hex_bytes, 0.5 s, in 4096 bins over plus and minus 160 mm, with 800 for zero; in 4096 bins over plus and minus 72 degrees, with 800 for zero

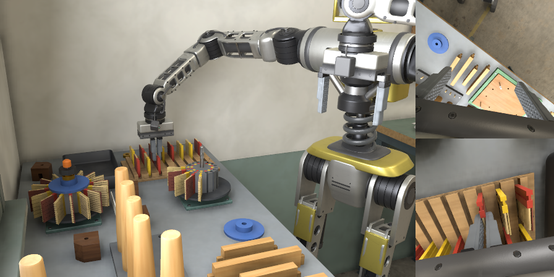R -169 523 1342, 0 100 0, -94 0 -33, 6. L 280 231 832, 0 100 0, 69 0 -73, 110. Base. Camera 585, 0 32 95, 100 0 0

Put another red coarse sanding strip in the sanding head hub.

8057FF704800800800FFF800800800800800800000800800800
